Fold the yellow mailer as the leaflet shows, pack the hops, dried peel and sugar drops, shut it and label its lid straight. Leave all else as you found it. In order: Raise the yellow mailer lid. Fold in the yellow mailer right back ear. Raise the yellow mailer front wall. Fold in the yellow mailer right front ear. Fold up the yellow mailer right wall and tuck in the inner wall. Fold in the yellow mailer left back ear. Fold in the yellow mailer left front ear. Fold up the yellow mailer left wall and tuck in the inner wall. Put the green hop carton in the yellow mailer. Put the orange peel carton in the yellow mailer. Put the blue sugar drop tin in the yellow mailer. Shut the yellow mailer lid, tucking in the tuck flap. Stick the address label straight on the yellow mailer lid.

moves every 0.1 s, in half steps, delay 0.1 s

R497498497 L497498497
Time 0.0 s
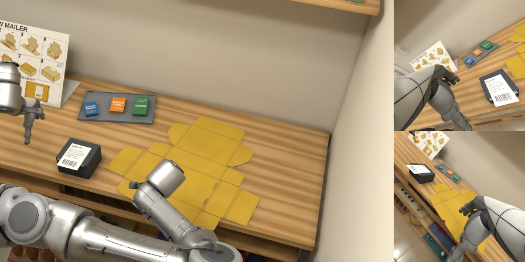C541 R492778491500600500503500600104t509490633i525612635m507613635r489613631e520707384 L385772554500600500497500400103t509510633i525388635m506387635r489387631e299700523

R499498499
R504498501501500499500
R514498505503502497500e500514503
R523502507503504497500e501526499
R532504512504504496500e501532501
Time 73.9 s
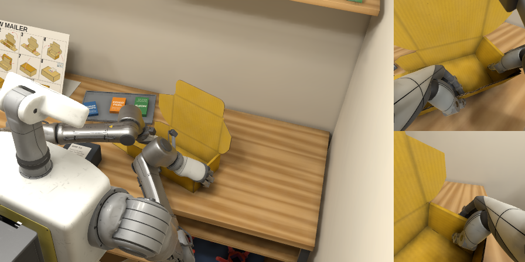C541 R523818552522587543591497458018t515531633i524567635m507564634r489564631e501797458 L487821562516584449444466425004t517461632i524441632m506440631r489440629e378772545

R508506498505500509500t502527491 Lt500498499
R510504497509498518500t502527491 Lr497478507
R510500497511498522500t502527490e509506483
R510498497512498523500t503531489i499483494m500492498
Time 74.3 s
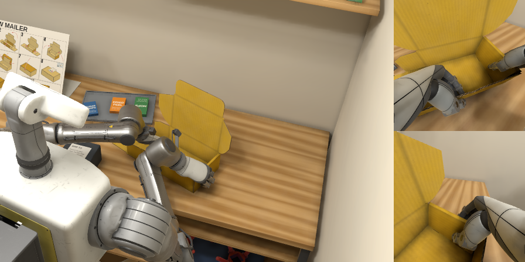C541 R523818552515587547591507459017t515531633i524565634m507563634r489563631e501798457 L487821562516584449444465425004t517461632i524441632m506440631r489440629e378772545

R508496498512498523500t503532489i499482494r500496500
R506492499512498523500t503532488m499492497
R504490500512500523500t503531488i497483494m499491497r500495500
R503488501512500523500t502527489i496482493m499489496r500496500
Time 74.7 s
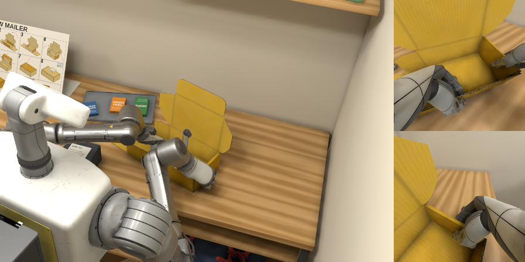C541 R524817551500584554589525461005t517540632i526562634m506561634r489560632e502800453 L487821562516584449444465425005t517462632i524441632m506440631r489440629e378772545

R502486499512500523500t501523490i496482492m500488495r500494498 Lr498477507
R502484499511500522500t501524490r500493497
R499486498508498514500t501525490r500492496
R499488498505498509500t501525490i500483493m499486494
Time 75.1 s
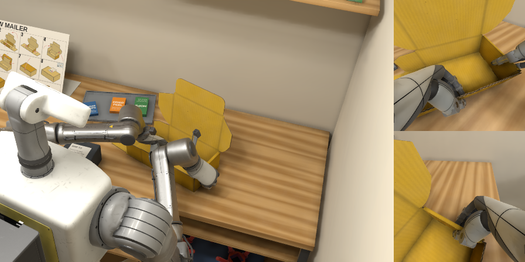C541 R525816552490580559584539462009t516537633i522561634m507563635r489562633e500801452 L487821562516585449444466425005t517462632i524441632m506440631r489440629e378772545

Rt501526490r500492497 Lr497476507
Rt501526490r500493497 Lt501496499
Rt501526490m498485493
Rt500525490 Lt501496500
R499494498501498506500t500525490e509500499
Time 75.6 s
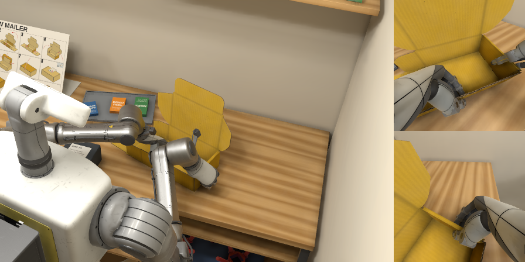C541 R524816552491580559584538461008t517537633i525561634m507563635r489562632e500801452 L487821562517585449444466425005t517462632i524441632m506440631r489440629e377772545

R497498499495500496500t500525490
R496504500489500486500t500525490
R492508502486502481500t500524490
R492510502485502479500t500524490r500495498
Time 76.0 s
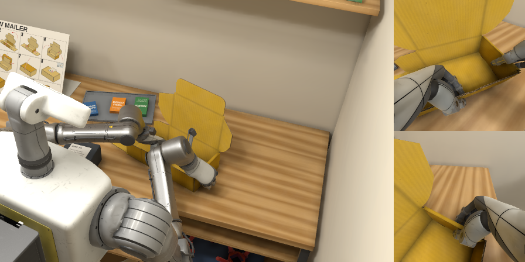C541 R525817552499584554587528458005t517539633i525560634m506561635r489560632e501800454 L487821562516585449444466425004t517461633i524441632m506440631r489439629e377772545

R491514501485502476500t499523491 Lt501497499
R491516501484500474500t499523491
R492522502483500473500t499523491i497483493 Lt500498499
R494522501488500479500t499522491e505494511
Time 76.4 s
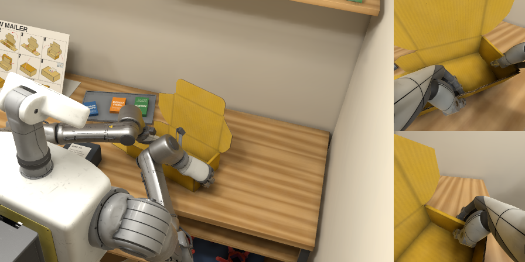C541 R524817552517588545589506455004t517540632i525561635m506559634r489558631e501798458 L487821562516585449444466425003t517460633i524441632m506440631r489439629e378772545

R497516499496496498500t502525489i497484493m500493497r500497499
R501512497507494515500t502524489i496484493 Lt500499499
R502506496511494522500t502524490
R504502495512494523500t502524490
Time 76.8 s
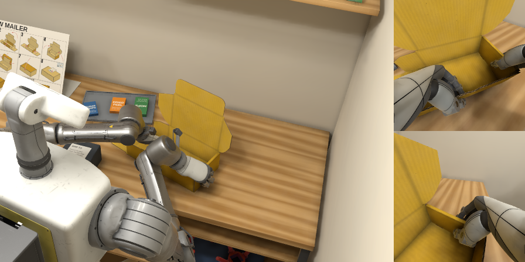C541 R524818552516587547590507457004t517540632i526561635m506560634r489558631e502798458 L487821562516585449444465425004t517461632i524441632m506440631r489439629e378772545

R502498496512494523500t502524489m500492496
R501494497512496523500t502525489 Lt500499499r498477507
R501492497512498523500t502525489
R501490497512498523500t503526489i497485494m499491496r500496498
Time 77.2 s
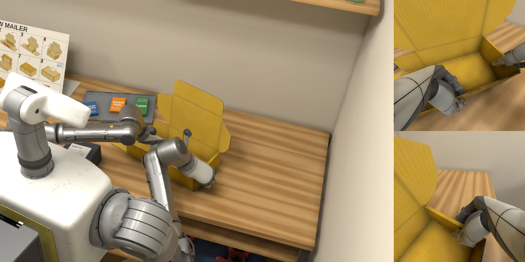C541 R524817552501584554588525461005t517539633i525561635m507561635r489559631e502800454 L487821562516585449444465425005t517461632i524441632m506440631r489440629e378772545

R501488497511498526500t503526488e502502492 Lt500498500
R501486497510500524500t503526488i497486494
Rt503526489m499488495
Rt503527489
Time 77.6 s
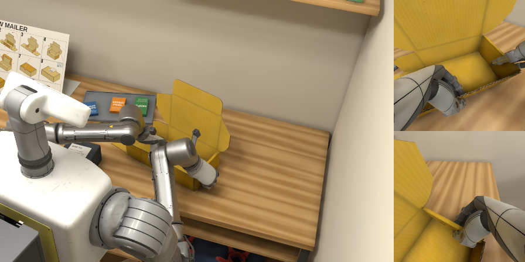C541 R524816552490580559584538462008t517537633i525561635m507563635r489562632e501800452 L487821562516585449444465425005t517462632i524441632m506440631r489440629e378772545

Rt503527488
Rt503527488 Lr497476507
R501492497505496511500t503527489
Rt503527489
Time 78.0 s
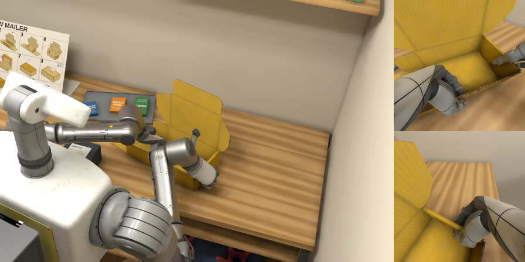C541 R524816552491580559584537462008t517538633i525561635m506563635r489561632e501800452 L487821562516585449444466425005t517462632i524441632m506440631r489440629e378772545

Rt503527489
R500492496503498510500t503527489
R498494497499500503500t503527489i497486495 Lt500497500
R497498499492500491500t503527489
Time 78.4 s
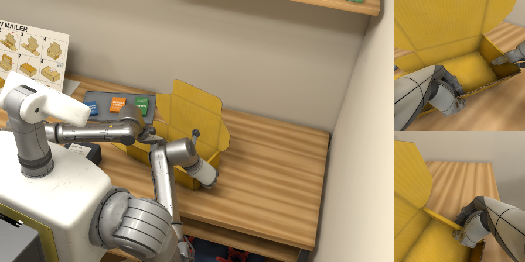C541 R524816552492580559585537462008t517538633i525561635m506563635r489561632e501800452 L487821562516585449444466425005t517462632i524441632m506440631r489440629e378772545

R497502502487502482500t503526489m500487494r500493497
R496504505485504479500t503525489i498485494
R494506506484504477500t503527488i498483493m500487494 L494522490t500499499i500499500r497476507
R494508506484504474500t503526489m499487494e505486527 L494514490t500498499i500501500m500501500r497477507
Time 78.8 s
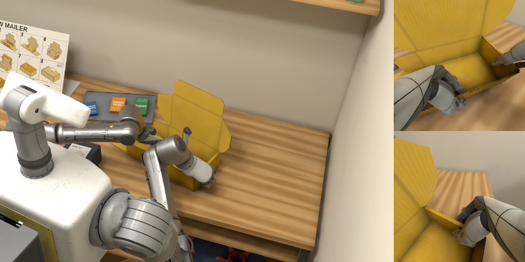C541 R524817552507586551588519456005t517540632i524561635m507561635r489560631e501799456 L487821562516584449444465425004t517460633i524441632m506440631r489439629e378772545

R496512505483504473500t503526489 L494506490t500500499i500499500m500500499r497476506
R497516507481504472500t503525489m499487494 L495498491t500502500m500501499
R498518508485500479500t502525489 L494498490495492499500m500503498r498480505
R499518510492494491500t502524490i498482493 L492502486495484499500r499483504
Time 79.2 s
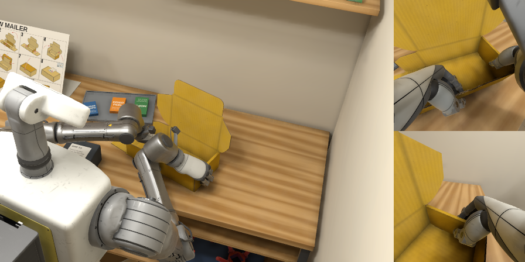C541 R524817553526588540588495453003t517541632i524562636m507560635r489559631e501796461 L486819561516584448445464425008t517460632i524437633m506434633r487431632e377771546

R501516509497490499500t502523490 L492506484497484499500t500501501m500508497r499487503
R502516508498486501500t502523490i498481492 L496506486497490499500i499504499m500509496r500489503
R501516506t502523490m499486493 Li499505498m499510495r500491503
R501516502499496503500t502523490 Lt500503500i500500501m499505498r501491502
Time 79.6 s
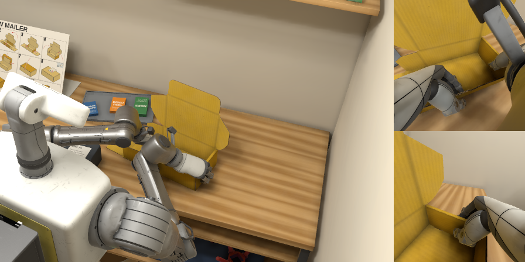C541 R524817555526588541591492460003t517542632i525562636m507560635r489559631e502795462 L485819560522583449452464420010t517462633i524437633m507434633r488429633e375774543

Rt502523490i497482492 L500514496t499505501i501495502m500501501r500488501
R502516499498498501500t502523491 L499522498i502493503m500497503r500489501
Rt502523491 L501530497t500500501i501497501m500496503r500501500
Rt502523491i496483493 L500538500t500501501i500498500m500497502r500499500
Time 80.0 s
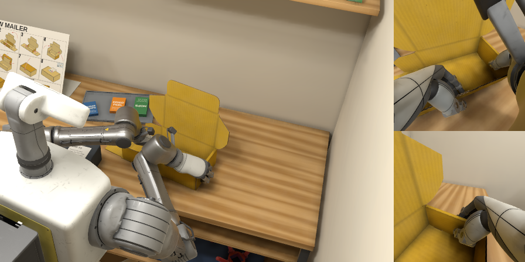C541 R524817555525588542592493461003t517541632i526562636m508560635r489559631e503795461 L485820560522583449452464420016t516466634i525433636m506434634r489432631e375774543

R502516499498500504500t501518493i497486495m497488494r500497499 L498538497r499496502
R502514499499498505500t501513496i498489496m498489495 Li500499500r499491503
R504514500500496507500t500506498i499495498m499495498r500499499 Lm500497501
R504514500501496509500t500499500i500500499m502500500r500500499 Lm500496502r498488504
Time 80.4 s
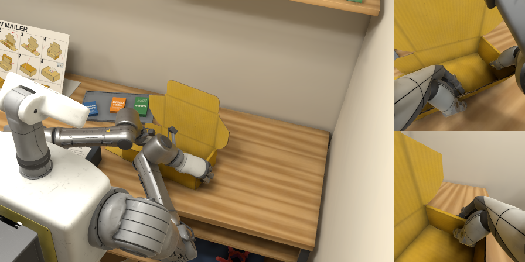C541 R524817555522588542592495461004t517541632i526562636m507560635r489559631e503795461 L486821561522584450451465420017t516467634i525432635m506435634r490439628e376775543

R502512499502496508500i500501500m501501500r500501500 Lr498487505
R502510499502496508500 Lm500495503r498486505
R502506499500496507500t500501500i500501500m500501500r500501500 Lt500499500m501494503r497485506
R502504499500496507500t500500499r500501500 Lm501493503r497483506
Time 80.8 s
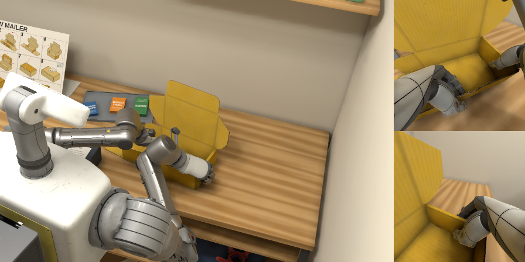C541 R524818555516588544593501464007t517539632i526564636m508562636r489560631e503796459 L486821561522584450451466420017t516467634i525432635m506435634r489439627e376775543

R502504499502496508500t499496500i500504500m501504500r500505500 Lr497482506
R502502499502496508500t499493501i500506500m500507500r500507500 Lt500498499m500492503r496481507
R502486496504490507500t499492501i499506499m499508499r500507500 Lr496480507
R504464495503480505500t499495502i499503500m499504500r500505501e530500484 Lm500492504r496479507
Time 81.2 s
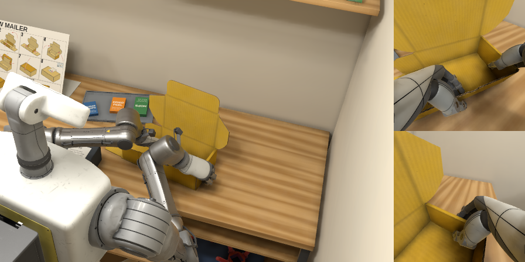C541 R524818555510588546594506467017t516534633i526568636m508567636r489566631e504797458 L486821561522584451451466420017t516466634i525432635m507434634r489438628e376775543

R504448495503474505500t499495501i499503500m499503500r500505501e539498483 Lr496477508
R504444495504472507500i500501500e537496487 Lt500501501m500491504r496476508
R505446497504472507500t499494500i500504500m499505500r500506500e534496486 Lr496475508e497504495
R505446497503472505500t499496500e533494489 Lr496473507
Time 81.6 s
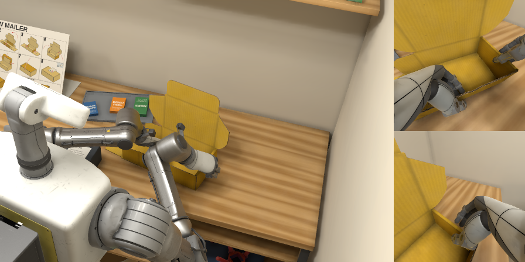C541 R524807554497587550598511486026t515529634i525571635m507571635r489571632e510797454 L486821561522584451451466420017t516466634i525432635m506433635r489437629e376775543

R502460499502478503500t500498500e525494494 Lm501491503r496473507
R500482500 Lr496472507
R501496502501498502500t500501500 Lr496471507
Lr496470507
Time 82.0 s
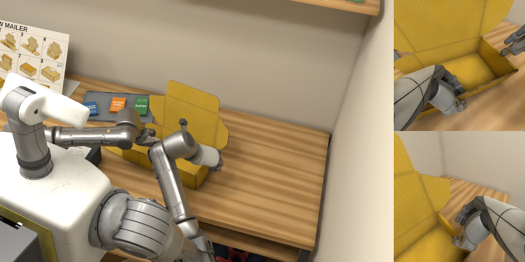C541 R524800554489586550599513498033t515526634i525575636m507575635r489575631e515796453 L486821561521584451451465420018t516467635i525432635m507433636r489437629e376774544

Lm500491502r496470506
Lr496469506
R501502502 Lr496468506
R502504503
R502504503 Lr495467506
Lr495466506
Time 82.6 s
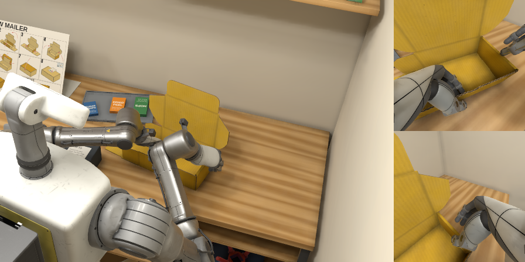C541 R524801554489586550599514498032t515526634i525575636m507575635r489575631e515796453 L486821561521584451451465420019t516467635i525432635m507431635r489437629e376774544

R501502502
Lr495465505
R503500501r500501500
R519498507505490501500 Lm500494503r495464505
R539494514512476504500t500499500i500501500
R552492516516470507500 Lr496464505
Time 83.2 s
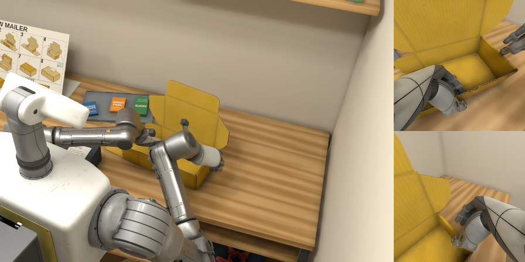C541 R526801554488585551599514501032t515526634i525575636m507575635r489576631e517796452 L486821560522584451451465420019t516467635i525432635m507431635r489436629e376774544

R555490513517468509500m500501500
R553490515519468507500 Lm499495503
R553488517518468506500r500501500e558482460
R551490518518468506500e558478465
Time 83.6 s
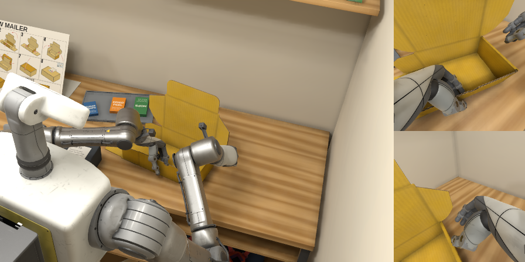C541 R536798558471578556595517525034t514526634i525576636m507576635r489576631e527794444 L486821560522584451452465420019t516467635i525432635m507431635r489436629e376774543

R551488518519468507500t500499500i500501500e556476469
R550488517519468507500 Lm499496502
R550488517519468507500m500501500
R551488518520468506500
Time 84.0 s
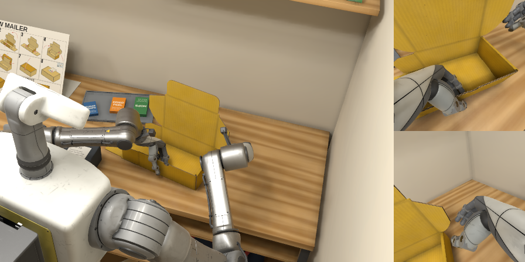C541 R546796561455569556586517548035t514525634i525576636m507576635r489577631e539789438 L486821560522584451452465419019t516467635i525432635m506431635r488436629e376774544

R551488518519468505500i500501500r500501500
R551486518518468506500 Lm500497502r497464505
R549486519517468509500t500499500
R545486524516470507500
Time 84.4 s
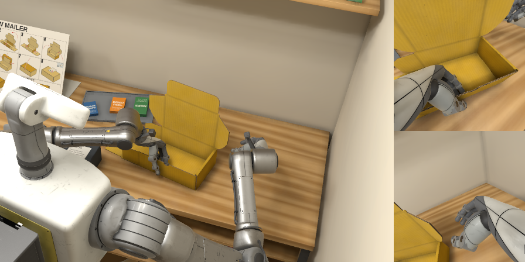C541 R555793565439560551571513569036t514525634i525577636m507577635r489578632e550780436 L486821560522584451452465419019t516467635i525432635m506431635r488436629e376774544

R542488531516474504500
R530490557512482504500
R513494583 Lm499498502
R471498583
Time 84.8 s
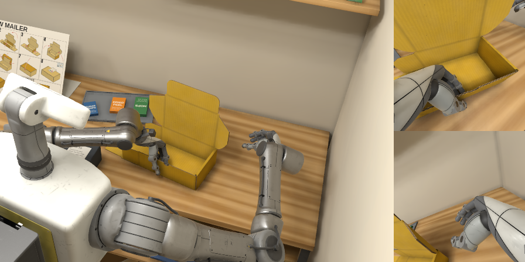C541 R564790571427551545556507583037t514524634i525577636m507577635r489578632e557769445 L486821560522584451452465419019t516467635i525432635m507431635r489436629e376774544

R430500561m500501500r500501500 L492534495
R425500520
R446500484t500499500i500501500m500501500e496524470 Lm499497503
R465502465t499497500i500503500m500503500r500502500 Lr497464505
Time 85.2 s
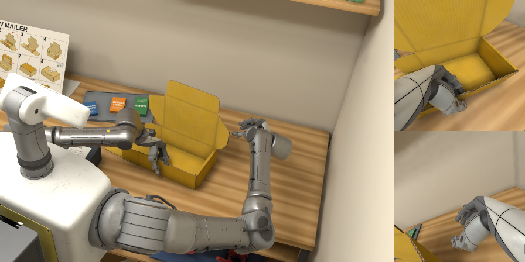C541 R553790583426551544555507583037t514524634i525577636m507578635r489579632e552769455 L486821561522584451452465419018t516467635i525432635m507432635r489436629e376774543

R471502464t500499500i500501500m500501500r500501500
R470502469t499496500i500504500m500504500r500504500
R466502474t499496500
R456502482m500503500 Lm500496502
